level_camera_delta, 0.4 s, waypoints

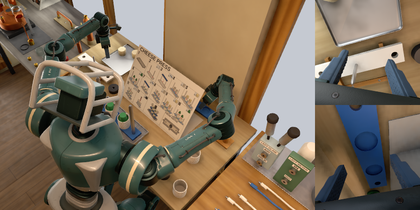R 247 1142 923, -24 94 22, -70 -1 -71, 76. L -279 1079 1229, 0 100 0, 25 0 -97, 64. Base. Camera 1213, 0 78 62, 100 0 0

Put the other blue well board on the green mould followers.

R489539513
